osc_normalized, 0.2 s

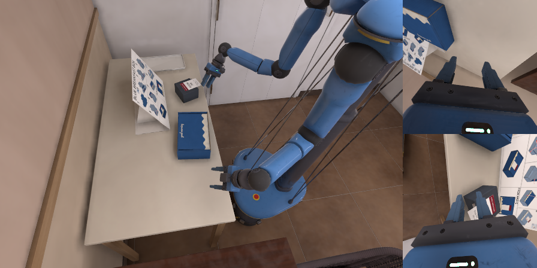R 496 -277 116, 42 40 -81, 75 36 56, 30. L 418 340 153, 64 -30 -71, 2 92 -38, 60. Base. Camera 463 743 1002, 3 -59 -80, -100 -8 3

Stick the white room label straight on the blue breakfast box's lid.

[0.039, -0.277, 0.002, -0.003, -0.179, 0.041, 0.36, 0.000, 0.000, 0.000, 0.000, 0.000, 0.000, -0.29, 0.000, 0.000, 0.000]
